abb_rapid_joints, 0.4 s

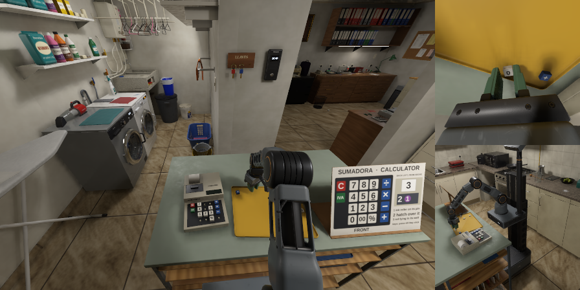R joints 9 42 91 0 48 -39, 560 -81 39, -1 0 -100, -49 87 1, 23. Torso joints 497. Base. Camera 28 159 702, 82 -7 -57, -9 -100 0
MoveAbsJ [9.2,42.1,90.7,0.1,47.6,-38.5], vmax, fine, tool0;
g_MoveTo 22.7;
Set_torso [496.9];
Set_base [0.0,0.0,0.0];

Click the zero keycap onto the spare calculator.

MoveAbsJ [9.1,43.7,90.7,0.1,46.0,-37.6], vmax, fine, tool0;
